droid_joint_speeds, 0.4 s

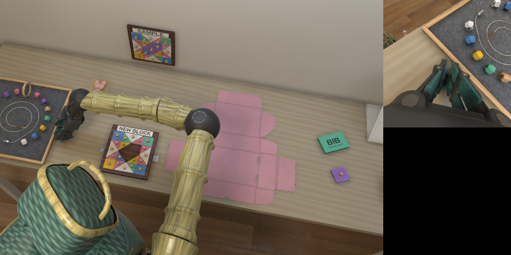R joints 91 -13 76 92 -66 -52 -48, 387 467 838, -42 33 -85, 62 79 0, 11. Torso joints 606. Base. Camera 22 -312 2251, 42 22 -88, 51 -86 3

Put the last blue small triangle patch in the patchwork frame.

[0.02, 0.01, 0.02, 0.01, 0.01, -0.01, 0.00, 0.94, 0.000, 0.000, 0.000, 0.000]
